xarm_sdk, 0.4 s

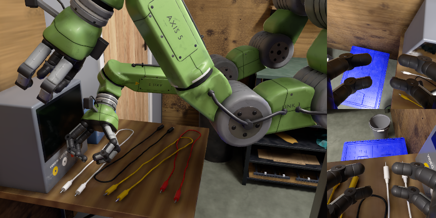R 589 186 930, 4 75 -66, 100 -9 -4, 34, tips 18 -29 131, 18 21 131, -18 21 131, -18 -21 131. L 578 339 1167, 60 8 -80, 14 -99 1, 33, tips 18 29 131, 18 -21 131, -18 -20 131, -18 20 131. Base. Camera 288 749 1324, 18 -91 -38, -98 -20 1
right.set_servo_cartesian([588.9, 186.4, 930.3, -176.7, -48.8, 82.4])
right.set_gripper_position(227)
right.move_thumb(18.4, -28.7, 131.1)
right.move_index(18.4, 21.0, 130.8)
right.move_middle(-18.4, 21.0, 130.8)
right.move_ring(-18.4, -21.0, 130.8)
left.set_servo_cartesian([577.9, 338.6, 1167.0, 179.6, -36.9, 8.1])
left.set_gripper_position(223)
left.move_thumb(18.4, 28.6, 131.2)
left.move_index(18.4, -20.5, 130.8)
left.move_middle(-18.4, -20.5, 130.8)
left.move_ring(-18.4, 20.5, 130.8)
base.move(0.0, 0.0, 0.0)

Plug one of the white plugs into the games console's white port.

right.set_servo_cartesian([599.0, 193.5, 929.3, -179.7, -49.9, 85.1])
right.set_gripper_position(139)
right.move_thumb(18.4, -18.7, 130.6)
right.move_index(18.4, 18.0, 130.7)
right.move_middle(-18.4, 18.0, 130.7)
right.move_ring(-18.4, -18.0, 130.7)
left.set_servo_cartesian([577.8, 338.8, 1166.9, 179.5, -37.1, 8.1])
left.set_gripper_position(141)
left.move_thumb(18.4, 18.5, 130.9)
left.move_index(18.4, -17.9, 130.9)
left.move_middle(-18.4, -17.9, 130.9)
left.move_ring(-18.4, 17.9, 130.9)
base.move(-0.1, -0.1, 0.0)
